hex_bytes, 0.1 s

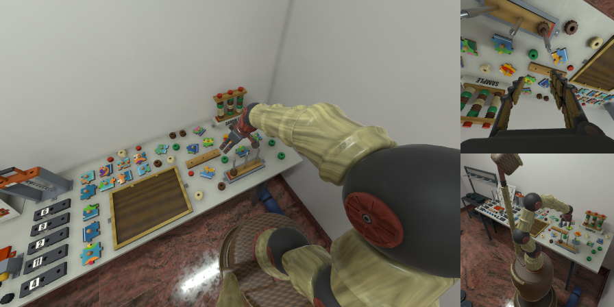R -5 605 459, -32 91 25, -63 -1 -78, 60. Base. Head -9 56. Camera 831, 0 83 56, 100 0 0

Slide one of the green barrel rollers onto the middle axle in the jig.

8177D88C27B380A72E8AF800800800800800
